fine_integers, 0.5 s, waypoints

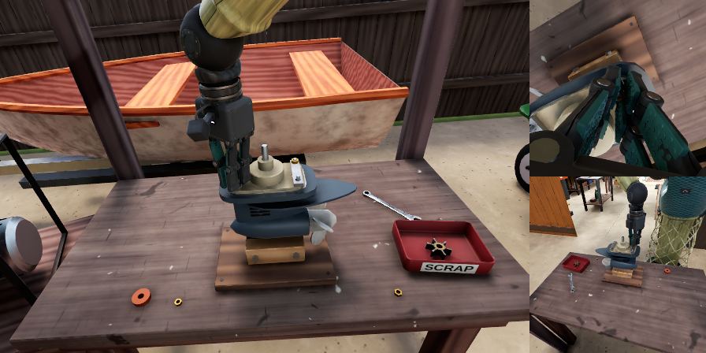R 656 -168 255, 0 0 -100, 51 86 0, 7. Base. Camera 237 -330 553, 80 20 -56, 20 -98 -7
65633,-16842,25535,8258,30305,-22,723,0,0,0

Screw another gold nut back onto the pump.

65684,-16784,25414,21731,22695,7,32,2,3,3
